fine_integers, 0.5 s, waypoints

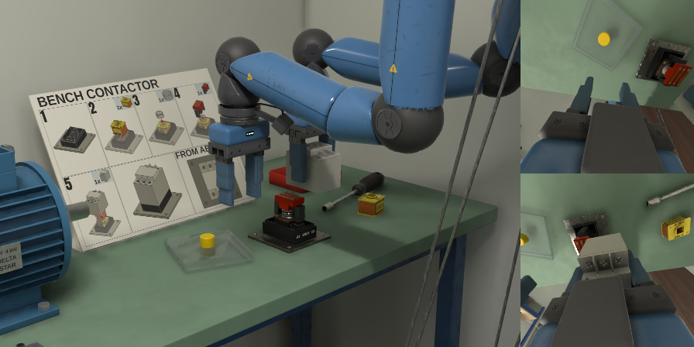R 408 33 123, 0 0 -100, -6 -100 0, 62. L 403 226 128, 0 1 -100, -6 -100 -1, 50. Base. Camera -527 1154 559, 66 -69 -29, -73 -69 -1
40784,3271,12324,-31386,937,45,6225,40264,22639,12793,-31343,944,31,5016,0,0,0

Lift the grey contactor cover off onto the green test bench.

34515,-12468,11517,-31414,947,63,5000,42521,8024,11120,-31371,945,-1,5016,-15,-17,1
